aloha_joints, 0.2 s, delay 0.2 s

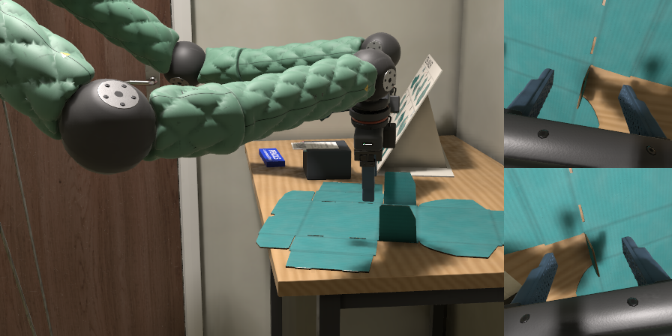R joints 55 17 -65 79 62 -81 57, 851 72 122, 3 26 -96, 6 96 26, 78. L joints 41 37 -37 79 64 -93 18, 870 353 122, -2 -26 -96, 7 96 -26, 79. Torso joints 870. Base. Camera 829 -1205 471, -15 96 -25, 99 15 -2
[0.723, 0.653, -0.639, 1.377, 1.126, -1.619, 0.309, 0.71, 0.959, 0.294, -1.137, 1.382, 1.085, -1.420, 0.990, 0.71, 0.870, 0.000, 0.000, 0.000]

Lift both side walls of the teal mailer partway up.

[0.644, 0.785, -0.679, 1.445, 1.021, -1.586, 0.290, 0.82, 0.924, 0.431, -1.223, 1.543, 1.012, -1.528, 1.068, 0.81, 0.869, 0.000, 0.000, 0.000]
